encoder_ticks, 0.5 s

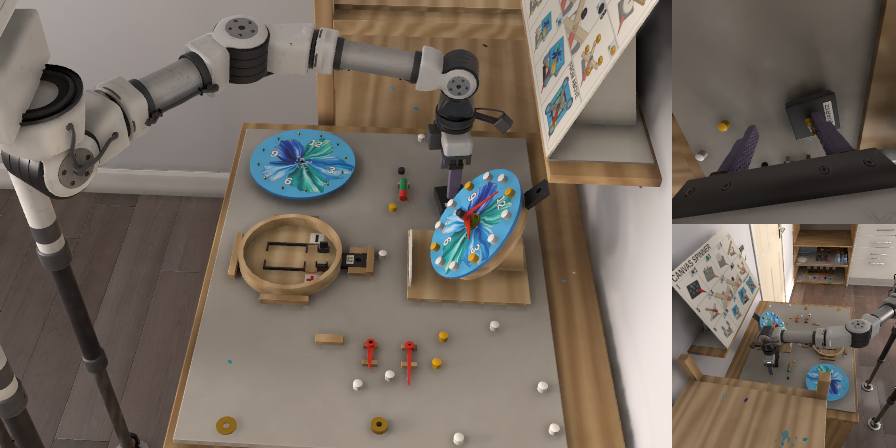R joints -53 90 99 60 85 82 -10, 845 255 43, 1 -1 -100, 6 -100 1, 74. Torso joints 633. Base. Camera 658 -942 1089, -1 72 -70, 100 1 -1
1447,3077,3175,2734,3011,2981,1929,74,633,0,0,2048

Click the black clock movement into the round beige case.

1442,3119,3156,2749,2991,3019,1918,74,633,0,0,2048
